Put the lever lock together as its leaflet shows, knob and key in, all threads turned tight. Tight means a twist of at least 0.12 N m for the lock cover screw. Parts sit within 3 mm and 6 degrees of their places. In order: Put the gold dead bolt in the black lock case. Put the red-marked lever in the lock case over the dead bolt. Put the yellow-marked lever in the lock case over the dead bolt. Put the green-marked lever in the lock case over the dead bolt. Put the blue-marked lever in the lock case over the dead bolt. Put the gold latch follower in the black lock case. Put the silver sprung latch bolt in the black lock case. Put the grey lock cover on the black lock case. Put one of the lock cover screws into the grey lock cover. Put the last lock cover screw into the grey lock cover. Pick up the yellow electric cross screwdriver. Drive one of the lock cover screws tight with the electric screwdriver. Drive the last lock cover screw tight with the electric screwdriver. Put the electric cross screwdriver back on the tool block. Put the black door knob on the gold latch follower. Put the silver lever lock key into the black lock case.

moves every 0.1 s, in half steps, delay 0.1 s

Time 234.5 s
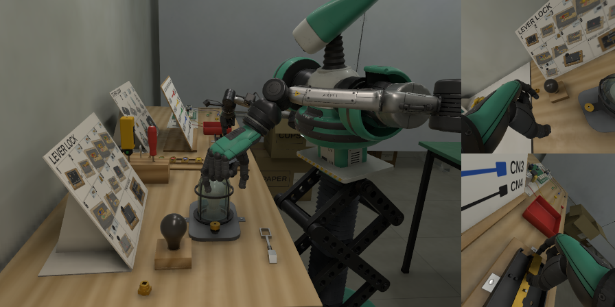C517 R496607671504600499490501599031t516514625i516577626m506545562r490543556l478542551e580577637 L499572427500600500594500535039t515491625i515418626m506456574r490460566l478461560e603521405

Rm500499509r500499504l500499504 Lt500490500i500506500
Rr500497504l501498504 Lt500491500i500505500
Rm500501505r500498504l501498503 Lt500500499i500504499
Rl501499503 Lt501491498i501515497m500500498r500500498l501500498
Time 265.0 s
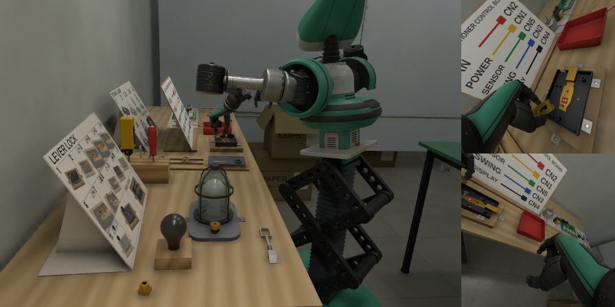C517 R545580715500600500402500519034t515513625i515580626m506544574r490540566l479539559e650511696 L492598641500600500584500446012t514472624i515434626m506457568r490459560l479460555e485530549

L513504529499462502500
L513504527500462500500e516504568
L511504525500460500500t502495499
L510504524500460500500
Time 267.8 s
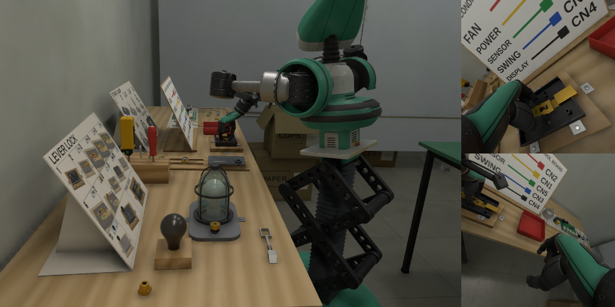C517 R545580716500600500402500519034t515513625i515580626m506544574r490540566l479539559e650512696 L498608655500600499599500511012t515472625i515434626m506457568r490459560l479460555e494538581

hold
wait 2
Lt500497499i500503499
Lt500501500i500501500
Li500499500
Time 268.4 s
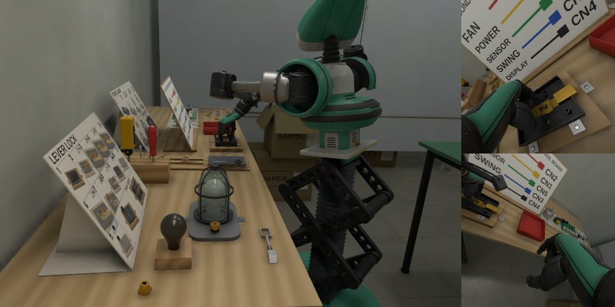C517 R545580716500600500402500519034t515513625i515580626m506544574r490540566l479539559e650512696 L498609655500600499599500511012t515473624i515434626m506457568r490459560l479460555e494539581

Lt500502500i500498500
Lt500502500i500498500
Lt500503500i500497500
Lt500503500i500496500m500500502r500500502l500500502
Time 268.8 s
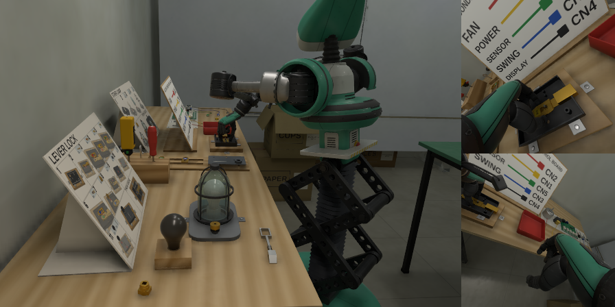C517 R545580715500600500402500519034t515513625i515580626m506544574r490540566l479539559e650512696 L498609655500600499599500511015t515475625i515432626m506457568r490459560l479460555e494539581

Li500498500m500499503r500501503
Lt500501500i500499499m500499504
Li500501499m500500502r500500502l500500502
L498486496m500500502r500500502
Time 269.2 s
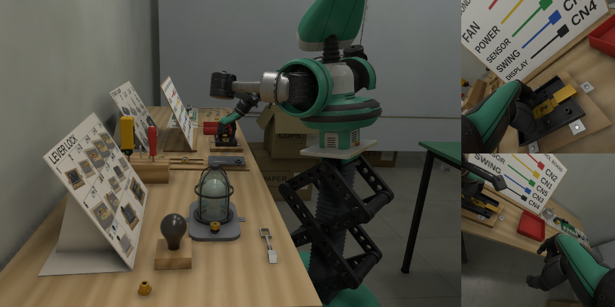C517 R545580715500600500402500519034t515513625i515580626m506544574r490540566l479539559e650512696 L498609655500600499599500511019t515477625i515429625m506456571r490460563l478460557e494539581

L494462488m500500502r500500502l500500502
L486456465502500501500m500500502r500500502
L474470433503500500500m500500502e466476431
L466488410503502500500l501501501e461482406
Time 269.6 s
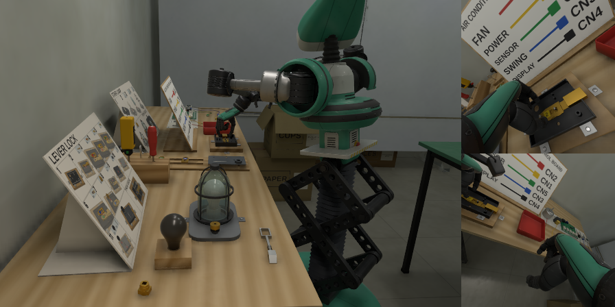C517 R545580716500600500402500519034t515513625i515580626m506544574r490540566l479539559e650512696 L495602648499600500599501511019t515477625i515430625m506456573r490460566l478460559e490535573

L463498400503502500500e467488395
L462502399503502500500e475492391
L463502400503502500500e483494387
L462502402503502500500e494498388
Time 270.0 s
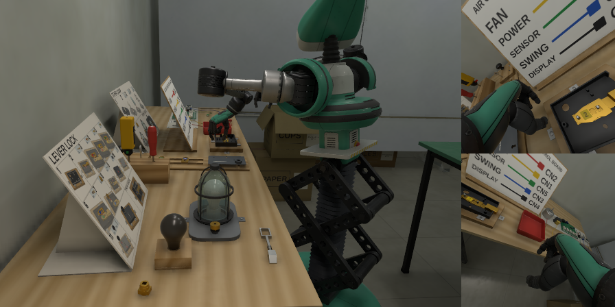C517 R545580715500600500402500519034t515513625i515580626m506544574r490540566l479539559e650512696 L488602626499600503600500509019t515477625i515430625m506456574r490460566l479461560e484533550

L458500404e503500382
L449502410503502500500e514500384
L437504420e520498394
L421502436503502500500
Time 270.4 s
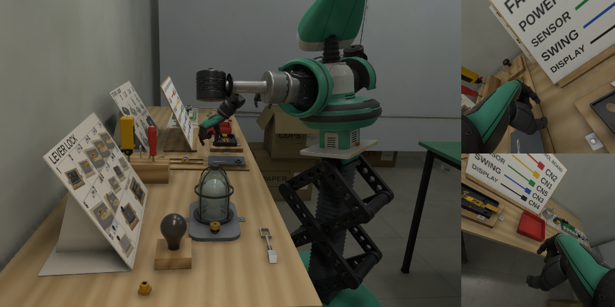C517 R545580715500600500402500519034t515513625i515580626m506544574r490540566l479539559e650511696 L479602609500600505600500508019t515477625i515430625m506456574r490460566l479461560e486533531

L408502449
L404502456504500501500
L403502457504502501500
L403502457
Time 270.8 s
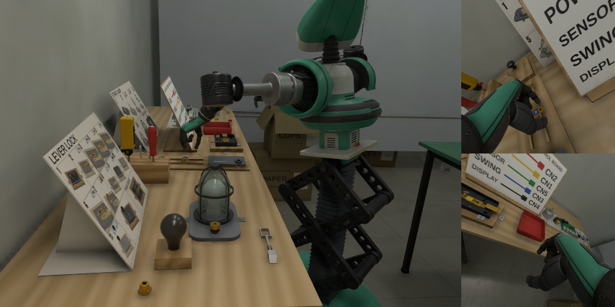C517 R545580716500600500402500519034t515513625i515580626m506544574r490540566l479539559e650512696 L457603597500600508600499506019t515477625i515430625m506456574r490460566l479461560e492534512

L404502459503502502500
L411504463
L423508467504500501500e505496489
L443516477
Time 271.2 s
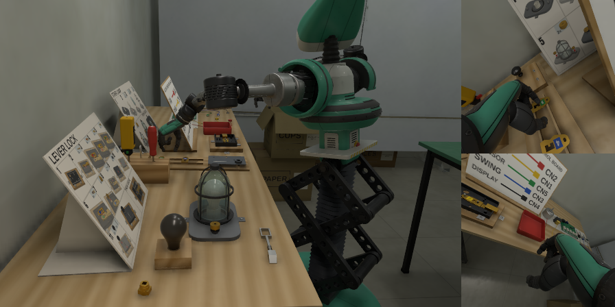C517 R545580715500600500402500519034t515513625i515580626m506544574r490540566l479539559e650512696 L440604590500600509600500505019t515477625i515430625m506456574r490460566l479461560e494535508

L468524487
L489526495
hold
hold
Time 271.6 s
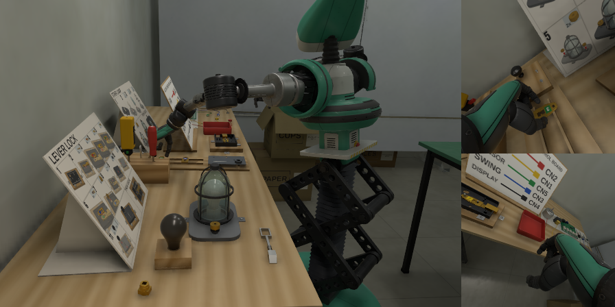C517 R545580715500600500402500519034t515513625i515580626m506544574r490540566l479539559e650512696 L434608587500599510600499505019t515477625i515430625m506456574r490460566l479461560e494535509

hold
hold
L500500500
L500504503500502500500
L500508503
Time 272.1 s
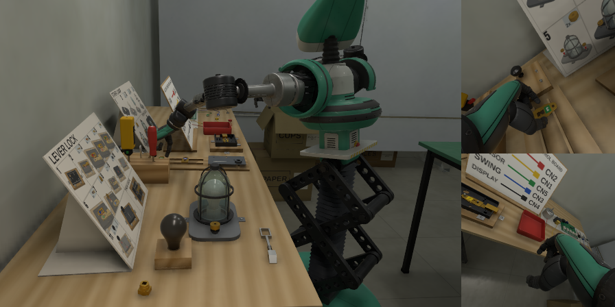C517 R545580715500600500402500519034t515513625i515580626m506544574r490540566l479539559e650512696 L434608587500599510600500505019t515477625i515430625m506456574r490460566l479461560e494535509

L500508503500502500500
L502508501
L500508500
L500510500
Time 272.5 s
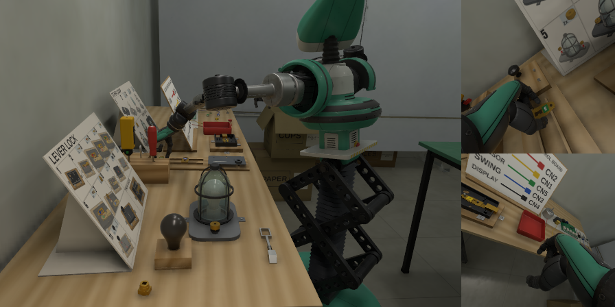C517 R545580715500600500402500519034t515513625i515580626m506544574r490540566l479539559e650512696 L434610588500599510600500504019t515477625i515430625m506456574r490460566l479461560e493535509

L500508500
L501508498
L501510498
L500510500
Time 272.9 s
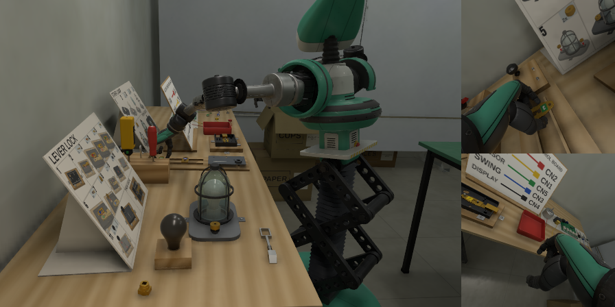C517 R545580715500600500402500519034t515513625i515580626m506544574r490540566l479539559e650512696 L434613588500599511600500504019t515477625i515430625m506456574r490460566l479461560e493536510

L500500500
hold
hold
hold
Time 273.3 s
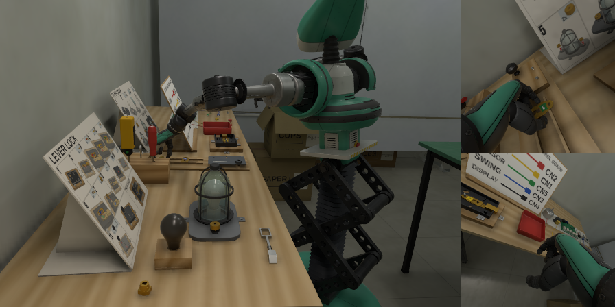C517 R545580715500600500402500519034t515513625i515580626m506544574r490540566l479539559e650512696 L434613588500599510600500504019t515477625i515430625m506456574r490460566l479461560e493536510

hold
Lt501499500
Li500499500
Lt501494500i500504500
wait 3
Lt500495499i500503499m500500499r500500499l500500499
Lt500492498i500507499m500500497r500500497l500500497
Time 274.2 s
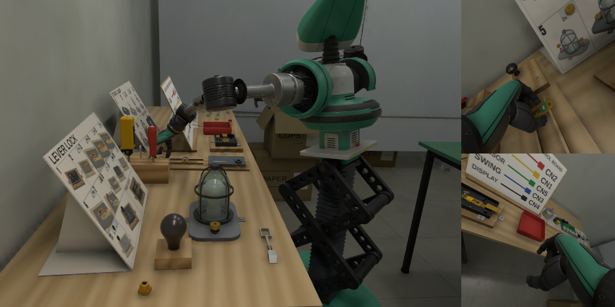C517 R545580715500600500402500519034t515513625i515580626m506544574r490540566l479539559e650512696 L434613588500599510600500504014t515473625i515432625m506456574r490460566l479461560e493536510

L504484501l501500497
L514458505m500500497r500500497
L522452511502510501500i501508498m500500497r500500497l501499497
L528468513500522500500m500500497
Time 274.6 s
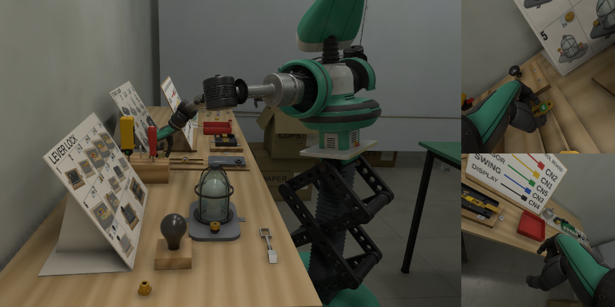C517 R545580715500600500402500519034t515513625i515580626m506544574r490540566l479539559e650512696 L436606589500599511600500501012t515472624i515433626m507456570r490460562l479461556e494535508

L526484511500532500500m500500497r500500497l500500498
L526490511500538500500t500492498i501507498m500500497r500499497l500500498
L529492511500538500500
L536492516501538498500t501492498m500499497l500499499
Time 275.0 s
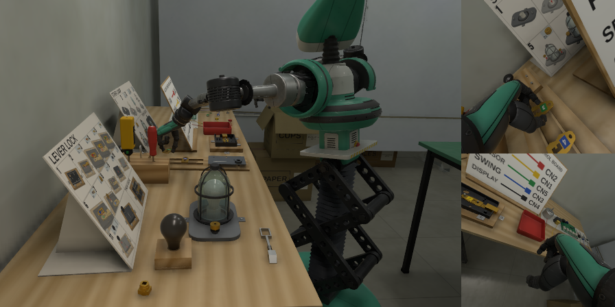C517 R545580715500600500402500519034t515513625i515580626m506544574r490540566l479539559e650512696 L442604591502599510598500479012t515472624i515433625m507456567r490460559l479460553e497535504

L539492518501540498500
L540494516500540500500r500499499l500499499
L540494516500538500500
L540492516501538498500
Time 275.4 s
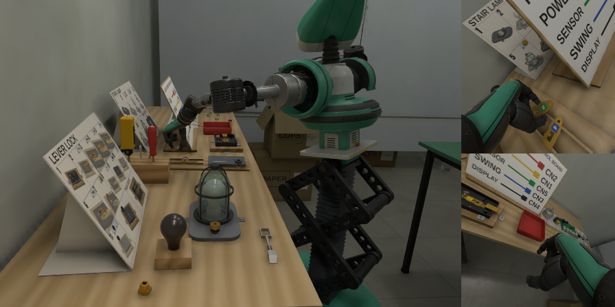C517 R545580715500600500402500519034t515513625i515580626m506544574r490540566l479539559e650512696 L450603595505600509588500452013t515472624i515433625m507455564r490459558l478459552e499535501

L540492516501538498500
L540494516501538498500
L542494517501538498500
L542492517500540500500
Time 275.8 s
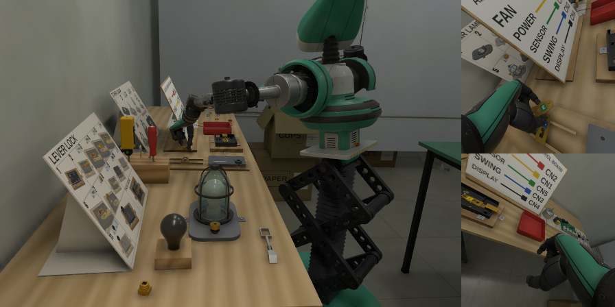C517 R545580715500600500402500519034t515513625i515580626m506544574r490540566l479539559e650512696 L458601598507599507571500430013t515472624i515433625m507455564r490459558l478459552e501536499

L540492516500540500500
L539492518501538498500
L539492518501538498500
L540492516500538500500
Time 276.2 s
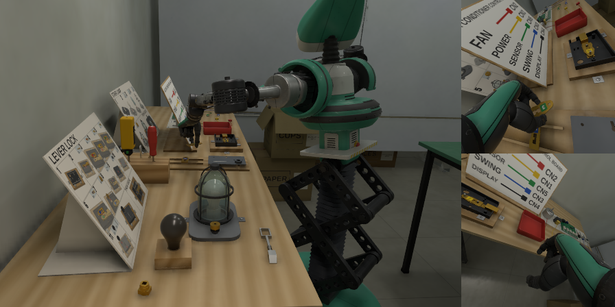C517 R545580715500600500402500519034t515513625i515580626m506544574r490540566l479539559e650512696 L467600602509599505548500412013t515472624i515433625m507455564r490459558l478459552e501535499

L539492518500538500500
L538494520501540498500
L535496523501540498500e483490520
L531496525500538500500
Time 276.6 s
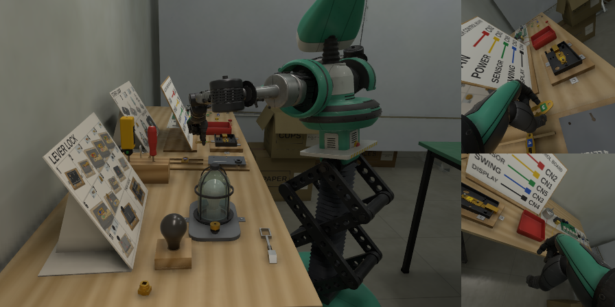C517 R545580715500600500402500519034t515513625i515580626m506544574r490540566l479539559e650512696 L475599606510599502521500402013t515472624i515433625m507455564r490459558l478459552e499535501

L529494528500538500500
L528500530500538500500
L524500532500538500500
L520500537501538498500
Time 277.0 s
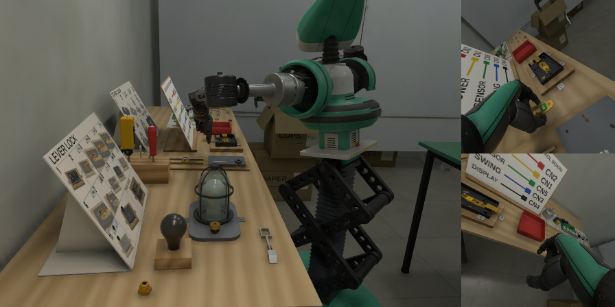C517 R545580715500600500402500519034t515513625i515580626m506544574r490540566l479539559e650512696 L481598612510599499493500400013t515472624i515433625m507455564r490459558l478459552e494533508

L519502538501540498500
L518502540500538500500
L515502540500538500500
L515500540500538500500t500493499r499499500e481498565
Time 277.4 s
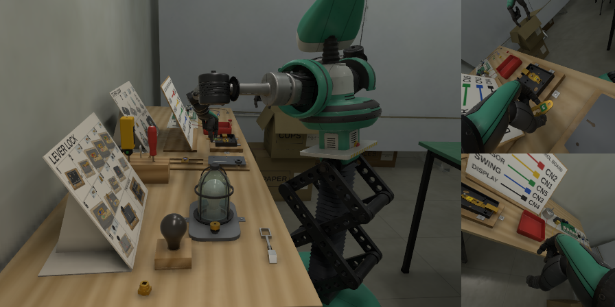C517 R545580715500600500402500519034t515513625i515580626m506544574r490540566l479539559e650512696 L485599620510599496465500406013t515472624i515433625m507455564r490459558l478459552e489534519

L517502542500538500500e484498567
L517502542500538500500e486502571
L515504540500538500500
L515502540502538501500
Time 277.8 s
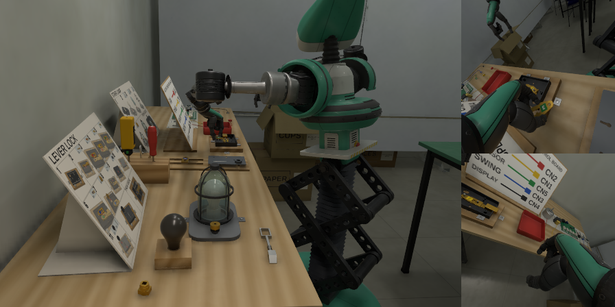C517 R545580715500600500402500519034t515513625i515580626m506544574r490540566l479539559e650512696 L489599629509599493440500420013t515472625i515433625m507455564r490458558l478459552e485534534

L517500542502538501500
L517502542500538500500
L518504540500538500500
L515502540500538500500
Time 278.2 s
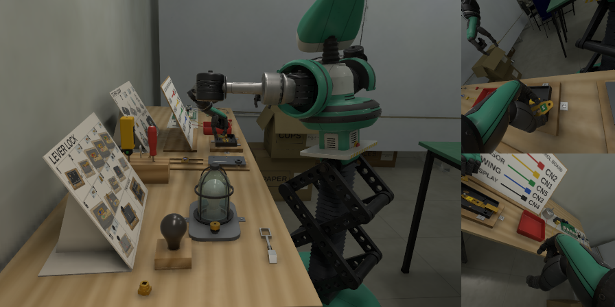C517 R545580715500600500402500519034t515513625i515580626m506544574r490540566l479539559e650512696 L492600638506599492420500440013t515472625i515433625m507455564r490458558l478459552e484536549

L515502540500538500500e515504579
L515502540500538500500e520502583
L516502536500538500500
L513502529500538500500
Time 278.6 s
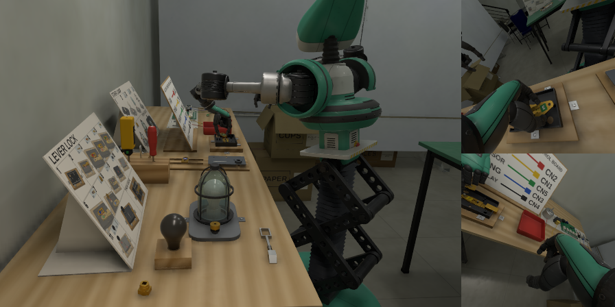C517 R545580716500600500402500519034t515513625i515580626m506544574r490540566l479539559e650512696 L495600647504599490406501466013t515472625i515433625m507455564r490458558l478459552e487537565

L510502527500536503500
L510504527500534503500
L511512525500524500500
L511522523
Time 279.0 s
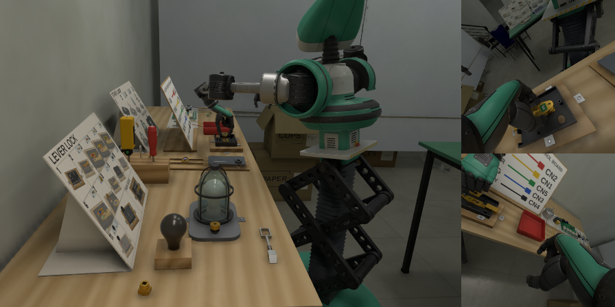C517 R545580715500600500402500519034t515513625i515580626m506544574r490540566l479539559e650512696 L497601653501599490400500491013t515472625i515433625m507455564r490458558l478459552e493539579

L507522515
hold
hold
hold
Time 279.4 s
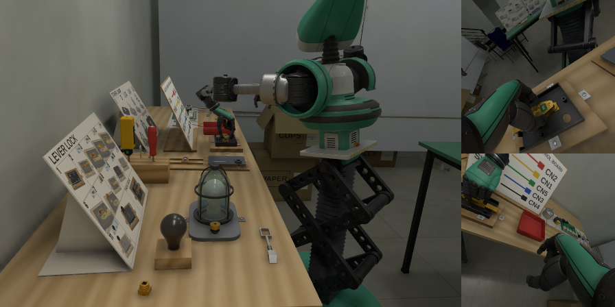C517 R545580716500600500402500519034t515513625i515580626m506544574r490540566l479539559e650512696 L498605655501599490400500493013t515472625i515433625m507455564r490458558l478459552e496542585

hold
L498502499502496501500
L498506496503494502500
L499504494503496502500
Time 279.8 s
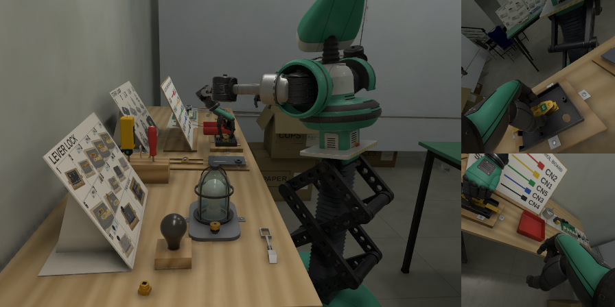C517 R545580716500600500402500519034t515513625i515580626m506544574r490540566l479539559e650512696 L498606655500600491400499490013t515472625i515433625m507455564r490458558l478459552e495542583

L500500497502498501500
hold
hold
hold
hold
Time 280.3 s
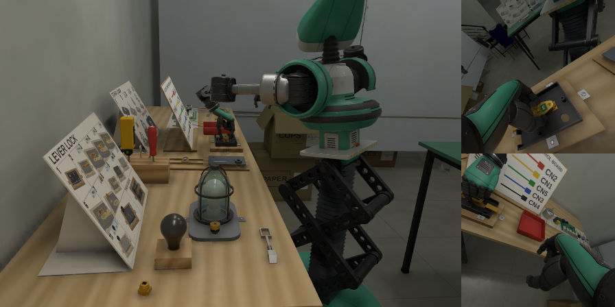C517 R545580716500600500402500519034t515513625i515580626m506544574r490540566l479539559e650512696 L498606655500600491401499489013t515472625i515433625m507455564r490458558l478459552e495542582

hold
L501500498501500498500
L501504498
L501506498
L500508500
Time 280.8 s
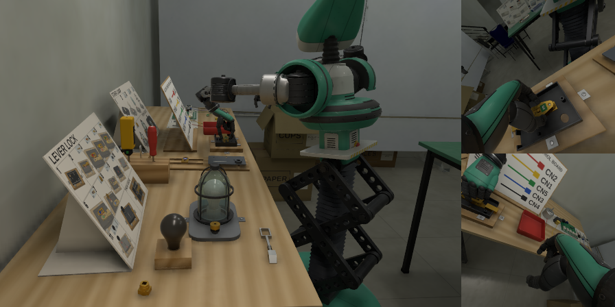C517 R545580715500600500402500519034t515513625i515580626m506544574r490540566l479539559e650512696 L498606654501600492401500489013t515472625i515433625m507455564r490458558l478459552e494542582

L500508500
L500508500
L501508498e500498503
L501508498
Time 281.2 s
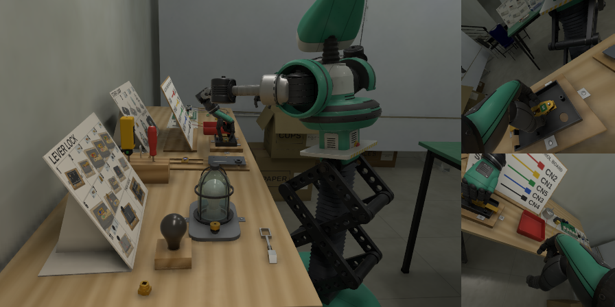C517 R545580716500600500402500519034t515513625i515580626m506544574r490540566l479539559e650512696 L498608655501600492401500489013t515472625i515433625m507455564r490458558l478459552e495543582

hold
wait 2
Lt501496499i501503499
Lt500501500i500501500
Li500499500
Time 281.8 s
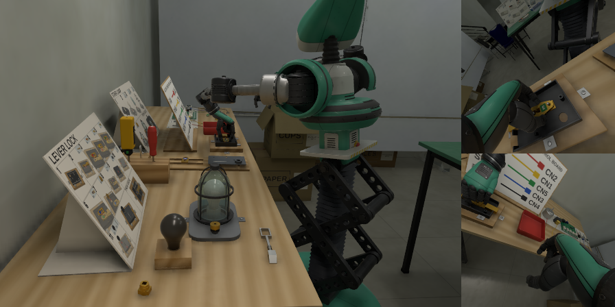C517 R545580716500600500402500519034t515513625i515580626m506544574r490540566l479539559e650512696 L498609654501600492401500490013t515472625i515433625m507455564r490458558l478459552e495543582

Lt500502500i500498500
Lt500502500i500498500
Lt500502500i500498500
Lt500502500i500499500
Lt500502500i500501500
L498486496
